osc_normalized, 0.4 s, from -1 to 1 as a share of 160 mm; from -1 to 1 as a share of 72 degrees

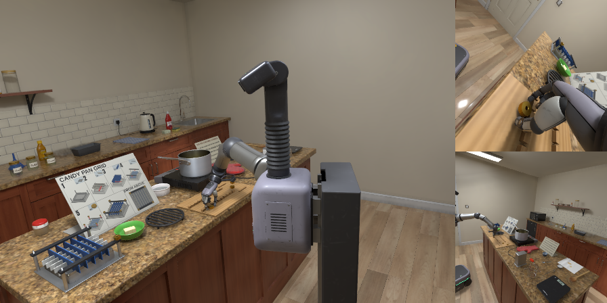R 438 -479 24, 0 0 -100, 50 87 0, 24, tips 12 14 104, 13 65 105, 6 36 62, -8 34 55. Base. Camera -48 826 657, 27 -93 -26, -96 -26 -8

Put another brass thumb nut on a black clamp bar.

[-0.004, -0.003, -0.001, 0.000, 0.000, 0.000, 0.65, 0.000, 0.044, 0.005, 0.001, -0.052, -0.001, 0.000, 0.000, 0.000, 0.000, 0.000, 0.000, 0.000, 0.000, 0.000]
